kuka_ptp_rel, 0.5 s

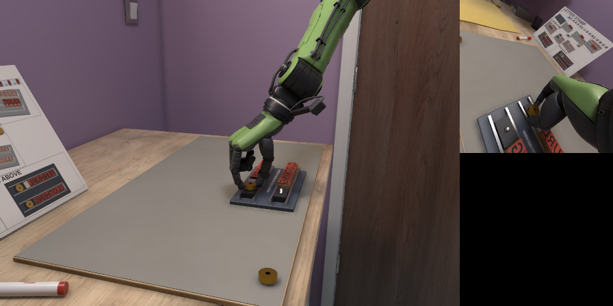R joints -50 64 110 -33 78, 279 -432 44, -2 -1 -100, 95 -32 -1, 9, tips 15 30 123, 16 66 125, 6 43 73, -10 40 65. Torso joints 887. Base. Camera 711 135 320, -53 -79 -29, -83 56 0

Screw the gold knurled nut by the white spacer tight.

PTP_REL {A1 16.52, A2 -18.21, A3 3.49, A4 -40.56, A5 16.14}
GRIP(0.0)
SET_thumb({thumb_x 1.9, thumb_y 10.6, thumb_z -3.4})
SET_index({index_x 1.8, index_y -9.5, index_z -3.5})
SET_middle({middle_x 0.1, middle_y 0.0, middle_z -3.9})
SET_ring({ring_x 0.0, ring_y 0.1, ring_z -3.9})
